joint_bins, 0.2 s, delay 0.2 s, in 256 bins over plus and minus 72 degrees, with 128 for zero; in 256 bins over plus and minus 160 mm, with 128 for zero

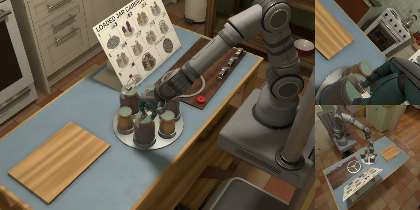R joints -34 15 20 115 -58 42 96, 386 296 946, 1 0 -100, 100 -3 1, 14, tips 13 20 105, 12 58 106, 5 36 62. Torso joints 536. Base. Camera -148 986 1816, 42 -59 -69, -81 -59 0

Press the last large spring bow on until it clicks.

128 128 128 128 128 128 128 45 128 128 128 128 128 128 128 128 128 128 128 128 128
